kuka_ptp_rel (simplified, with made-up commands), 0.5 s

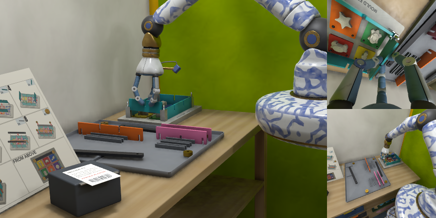R joints 12 48 18 82 -7 49 -84, 608 32 880, 3 15 -99, 2 99 15, 14, tips 0 -5 145, 17 11 147, -17 11 147. Torso joints 538. Base. Camera -255 1605 1286, 44 -87 -24, -89 -45 -4

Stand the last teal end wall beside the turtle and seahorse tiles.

PTP_REL {A1 -0.27, A2 2.39, A3 -0.29, A4 -0.59, A5 -0.31, A6 -1.43, A7 -0.08}
GRIP(0.1)
